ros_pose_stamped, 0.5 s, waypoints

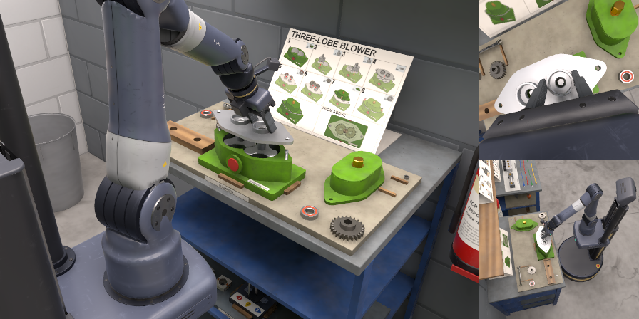R 484 96 170, 49 -1 -87, -2 -100 0, 51. Base. Camera -256 -579 685, 59 61 -53, 72 -70 0
pose: {position: {x: 0.4836, y: 0.0961, z: 0.1701}, orientation: {x: 0.967, y: -0.011, z: 0.255, w: 0.003}}
gripper: {position: 0.0513}
base: {forward: 0.0000, left: 0.0000, turn_left: 0.000}

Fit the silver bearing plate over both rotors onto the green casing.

pose: {position: {x: 0.4829, y: 0.0960, z: 0.1477}, orientation: {x: 0.967, y: -0.012, z: 0.255, w: 0.001}}
gripper: {position: 0.0414}
base: {forward: 0.0000, left: 0.0003, turn_left: 0.000}
